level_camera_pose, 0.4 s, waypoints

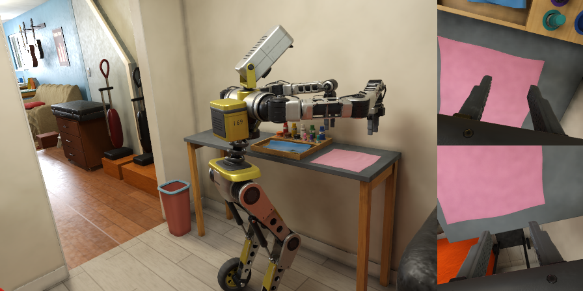R 686 448 1494, 0 100 0, 72 0 69, 50. L 534 449 1650, 0 100 0, 72 0 69, 49. Base. Camera 598, -3 29 96, 100 9 0
R671612623500600500572500569050 L634612662500600500572500569049 B500500500

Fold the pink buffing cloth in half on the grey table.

R681635633498600498572503569050 L643635672498600498572502569049
